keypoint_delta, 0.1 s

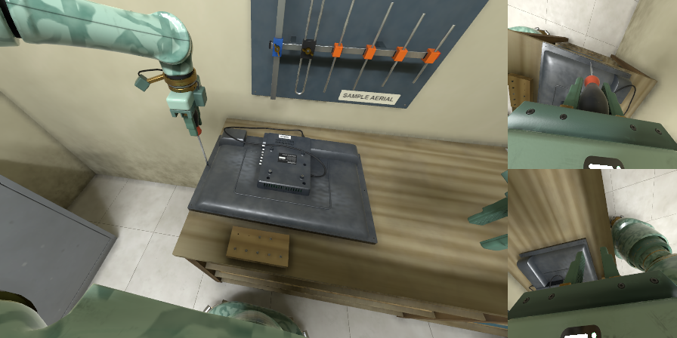R 370 293 99, -1 100 0, -20 -1 -98, 30. L -164 342 411, -2 100 2, 6 -2 100, 35. Base. Head 11 53. Camera 1261, 0 80 60, 100 0 0

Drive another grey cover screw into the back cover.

R500500500 L500505500502502465499500536
